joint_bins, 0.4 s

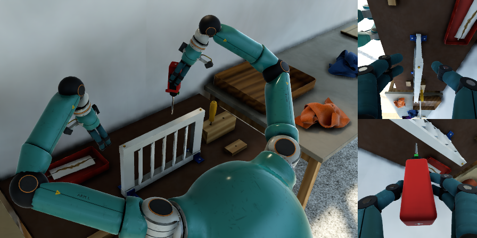R joints 128 70 -57 92 -73 96 109, 528 -146 1199, 33 29 -90, -64 76 1, 36, tips 0 -26 144, 12 26 146, -12 26 146. L joints 111 79 -53 102 -62 97 61, 472 199 1097, 4 -31 -95, 100 8 1, 48, tips 0 33 145, 12 -32 146, -12 -32 146. Torso joints 408. Base. Camera -460 610 1935, 63 -50 -60, -59 -81 6

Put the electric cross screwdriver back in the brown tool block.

117 158 130 117 123 137 111 42 128 128 128 128 128 128 128 128 128 128 128 128 128 128 128 128 98 128 128 128 128 128 128 128 128 128 128 128 128 128
